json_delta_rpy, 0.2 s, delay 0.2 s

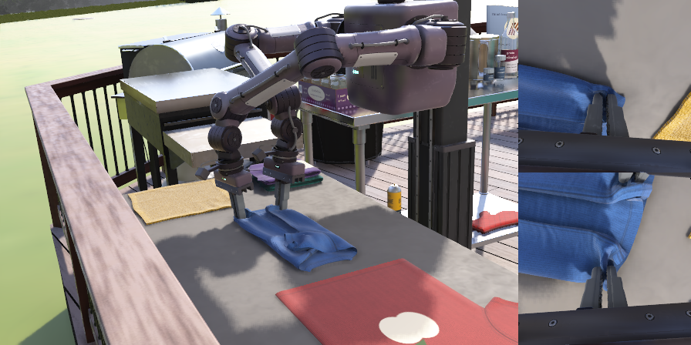R 392 -21 817, 14 0 -99, 34 -94 4, 6. L 511 -20 816, -10 0 -99, 21 -98 -2, 5. Base. Camera 988 1334 1375, -35 -89 -30, -92 39 -7

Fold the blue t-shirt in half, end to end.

{"right": {"grip": 0.06}, "left": {"grip": 0.06}}
